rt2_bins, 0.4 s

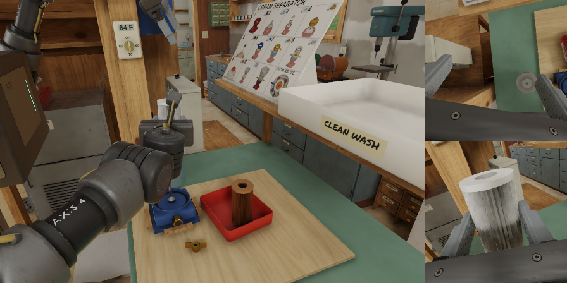R 474 -200 306, 29 96 -6, 96 -29 -6, 56. L 562 24 505, 49 15 -86, -33 -88 -34, 110. Base. Camera 351 -792 521, 34 84 -42, 92 -38 -3

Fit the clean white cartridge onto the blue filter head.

0 117 125 129 134 117 142 131 128 128 128 128 128 128 0 128 128 128
